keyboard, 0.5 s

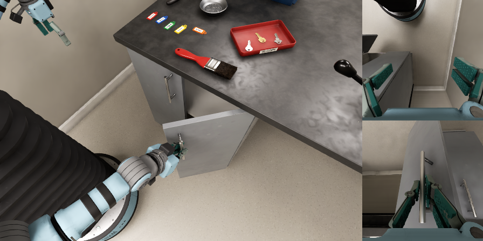R -40 612 218, 41 76 50, -77 0 64, 12. L -511 477 640, 0 100 0, -80 0 60, 120. Camera 1383, -6 88 47, 100 6 0

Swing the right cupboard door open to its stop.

R> d5 s13 z12
